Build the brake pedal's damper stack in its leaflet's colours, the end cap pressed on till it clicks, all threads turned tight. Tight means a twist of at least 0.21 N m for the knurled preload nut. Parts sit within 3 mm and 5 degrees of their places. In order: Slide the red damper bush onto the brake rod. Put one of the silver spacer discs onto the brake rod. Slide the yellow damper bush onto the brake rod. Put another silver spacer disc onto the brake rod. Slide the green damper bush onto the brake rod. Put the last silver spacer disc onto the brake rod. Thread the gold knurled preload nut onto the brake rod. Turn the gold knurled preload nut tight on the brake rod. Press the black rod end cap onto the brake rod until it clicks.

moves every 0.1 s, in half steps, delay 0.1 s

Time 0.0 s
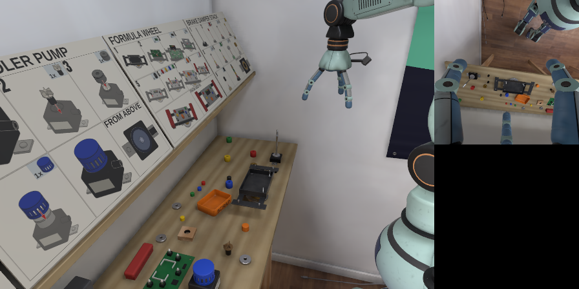C526 R589579496501600500434501425142t500418647i571541647m429541647e625504418

hold
B505499500
B517495500
B532491500
B544488500
B550486500
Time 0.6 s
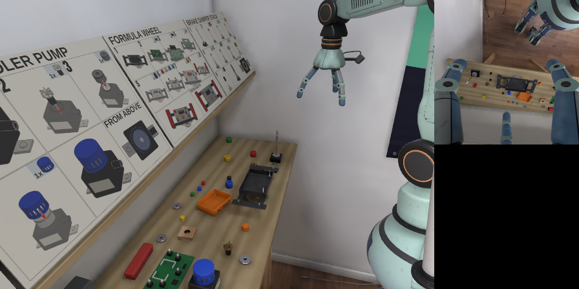C526 R583579506500600500434501425142t500418647i571541647m429541647e618504428

B549486500
B541488500
B527493500
B510497500
hold
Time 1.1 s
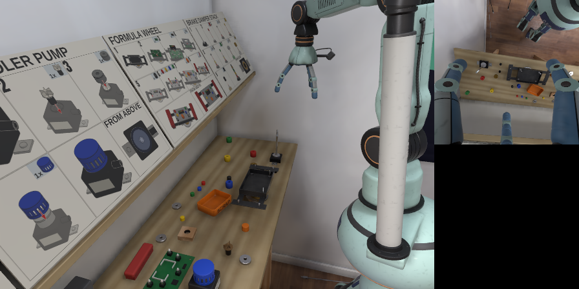C526 R571580524501600500434500425142t500418647i571541647m429541647e607504445

hold
hold
hold
hold
hold
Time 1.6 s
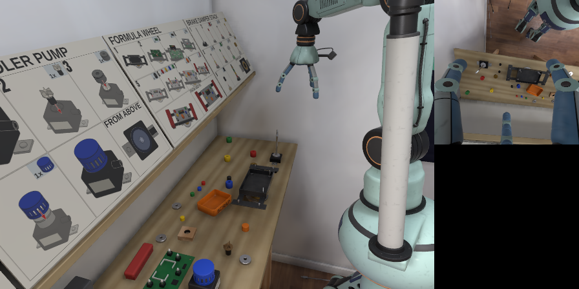C526 R572580522501600500434501425142t500418647i571541647m429541647e608504444

hold
R500502500
R500510500e500510500
R500520500e500522500
R502528499e500534500
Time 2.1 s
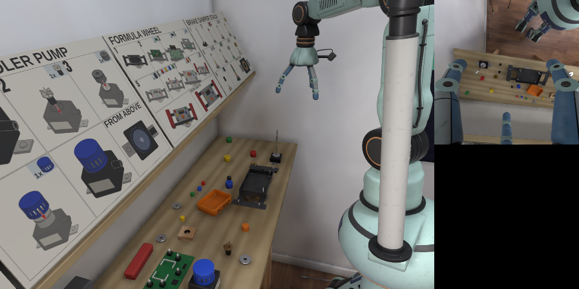C526 R572582523501600500434501425142t500418647i571541647m429541647e608506444

R502534499500500500500e499540498
R500544500e500544500
R500550500e498544501
R500550500e498542501
R500544500e500540500
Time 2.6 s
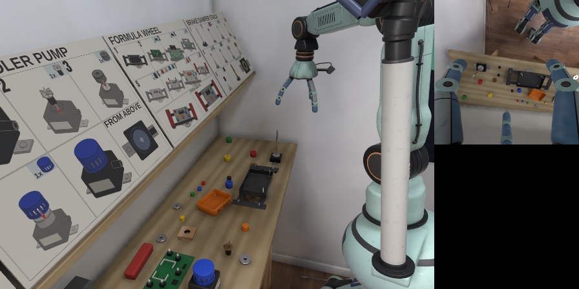C526 R573594522501600500434500425142t500418647i571541647m429541647e607517444

R498538501e500540500
R498538501e500540500
R500538500e499540498
R500540500e497540499
R500544500e498540501
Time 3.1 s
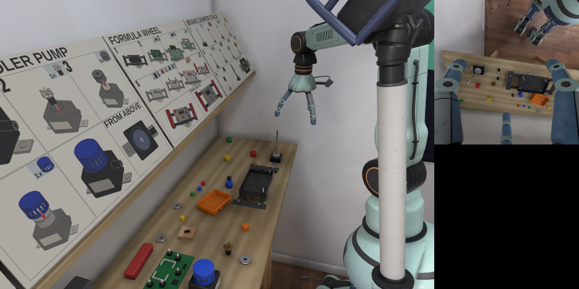C526 R572605522501600500434501425142t500418647i571541647m429541647e607528444

R499542503e498540501
R499542503e496540500
R500540500e497540499
R500542500e497540499
R500542500e496542500
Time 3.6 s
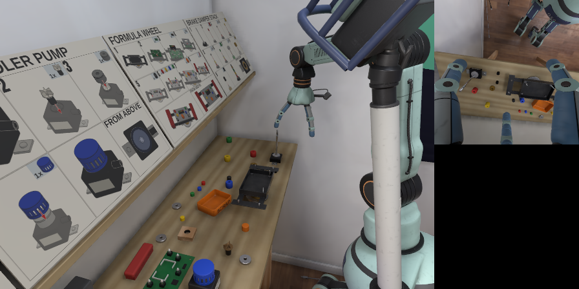C526 R572617523501600500434501425142t500418647i571541647m429541647e606539444

R498542501e495542498
R498538501e495544498
R500540500e495544498
R500542500e494544496
R500540500e494544496
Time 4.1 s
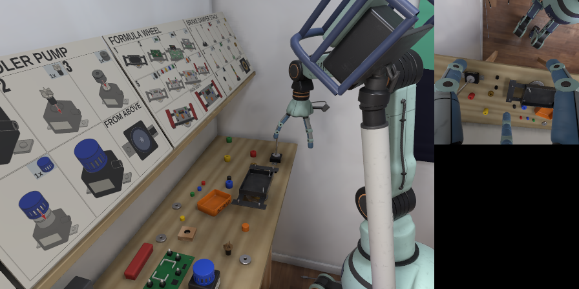C526 R572628523501600500434501425142t500418647i571541647m429541647e604551444

R500538500e494544496
R500538500e492544497
R500540500e492544497
R500538500e493542494
R502532499e493542494
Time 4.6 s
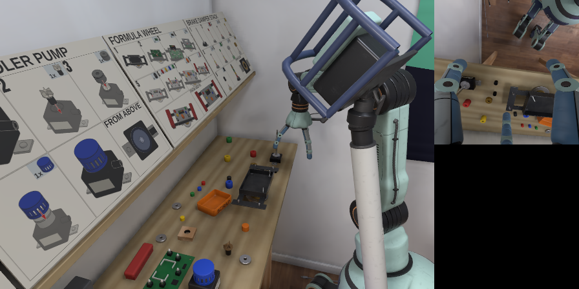C526 R572639523501600500434501425142t500418647i571541647m429541647e603563442

R502524499e495538494
R502516499e496524495
R500508500
hold
hold
